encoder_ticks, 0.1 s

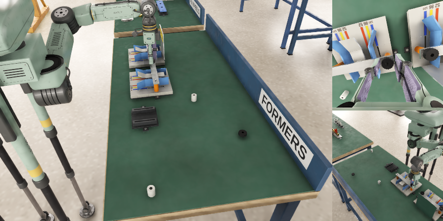R joints -87 110 85 96 -111 -94 7, 633 305 96, -1 0 -100, 29 96 0, 37. Torso joints 616. Base. Camera 478 -838 687, 14 77 -63, 98 -21 -4
1053,3301,3011,3139,788,983,2129,37,616,0,0,2048

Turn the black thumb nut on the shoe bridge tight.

1052,3303,3016,3140,784,989,1824,37,617,0,0,2048
